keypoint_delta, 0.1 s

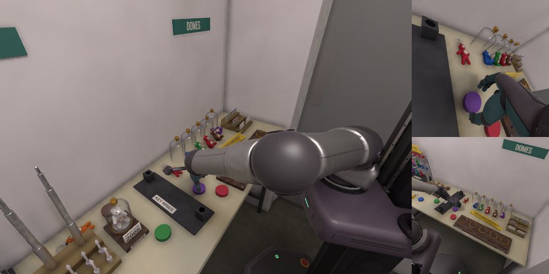R -35 606 595, 12 99 1, -12 0 99, 61, tips 15 9 124, 24 85 126, 6 85 125, -10 40 66, -21 39 60. Base. Camera 1499, 0 54 84, 100 0 0

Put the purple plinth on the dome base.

R502516500501500495499500504t500500500i500499500m500499500r500500500l500500500
